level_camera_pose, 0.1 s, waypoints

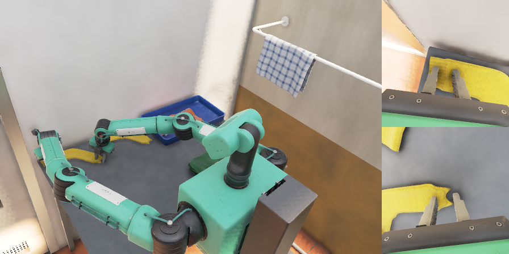R -356 1083 1094, -18 98 7, 94 19 -27, 30. L -599 1083 1066, -28 91 30, 72 -1 69, 27. Base. Camera 1100, 5 61 79, 100 -9 0
R411771524482598507594519473030 L350771517472591530572499569027 B500500500

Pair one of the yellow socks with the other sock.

R411771524482598506594520472022 L350772517473591530573499569021
